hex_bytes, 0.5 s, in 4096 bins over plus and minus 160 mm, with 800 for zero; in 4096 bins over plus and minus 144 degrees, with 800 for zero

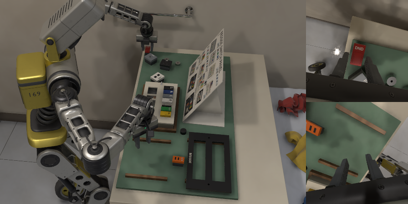R -30 1180 1060, 0 100 0, -83 0 -55, 40. L -20 1254 1823, 2 97 24, 100 0 -10, 38. Base. Camera 1311, 1 67 74, 100 -1 0

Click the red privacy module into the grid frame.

800800800800800800A33800800804800800800FFF800800800
